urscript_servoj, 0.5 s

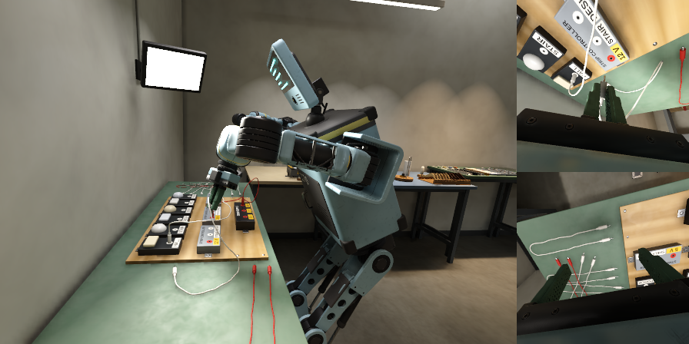R joints 51 104 -16 113 106 -94 19, 354 -507 219, 0 0 -100, 0 100 0, 110. L joints 130 23 -102 114 -101 95 -51, 478 111 148, 34 27 -90, -63 77 0, 10. Torso joints 418. Base. Camera 454 924 443, -15 -97 -21, -99 14 5
servoj([0.8861, 1.8205, -0.2799, 1.9745, 1.8462, -1.6389, 0.3229]) # right
rq_move(0) # right
servoj([2.2673, 0.4039, -1.7879, 1.9874, -1.7542, 1.6511, -0.8918]) # left
rq_move(231) # left
set_torso([0.418])
set_base([0.000, 0.000, 0.0000])

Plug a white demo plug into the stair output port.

servoj([0.8879, 1.8212, -0.2817, 1.9746, 1.8472, -1.6377, 0.3223]) # right
servoj([2.2055, 0.2232, -1.9549, 2.0430, -2.0640, 1.6700, -0.7749]) # left
rq_move(255) # left
